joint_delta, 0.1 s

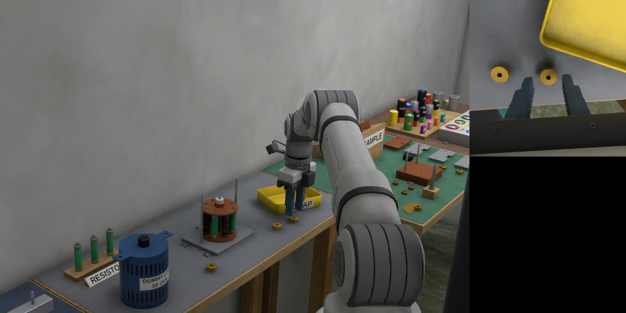R joints 60 71 48 0 61 -48, 423 -637 840, 0 0 -100, -21 -98 0, 35. Torso joints 541. Camera -109 852 1603, 40 -84 -37, -90 -44 4

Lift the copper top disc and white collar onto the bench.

R494451522500529506500
